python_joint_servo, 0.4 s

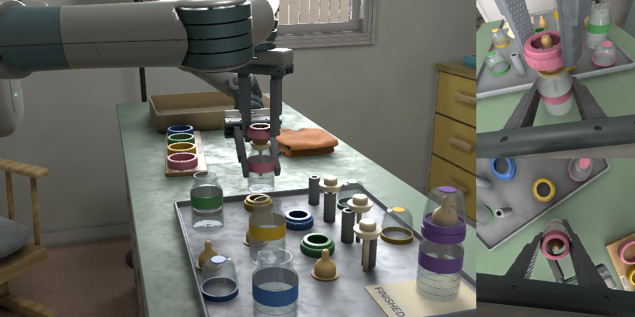R joints 92 34 -86 101 92 -95 -157, 609 -159 139, 0 0 -100, -69 72 0, 55. L joints 79 18 -100 83 138 -33 111, 608 -164 50, -13 -86 -50, -99 14 0, 56. Torso joints 616. Base. Camera 260 -1221 442, 26 91 -31, 96 -28 -2
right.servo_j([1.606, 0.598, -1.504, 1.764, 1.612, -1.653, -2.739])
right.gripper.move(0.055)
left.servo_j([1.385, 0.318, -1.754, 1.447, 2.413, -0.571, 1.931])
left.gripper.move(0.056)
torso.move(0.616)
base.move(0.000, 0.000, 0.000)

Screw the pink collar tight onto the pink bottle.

right.servo_j([1.579, 0.601, -1.513, 1.772, 1.585, -1.633, -2.736])
right.gripper.move(0.047)
left.gripper.move(0.050)
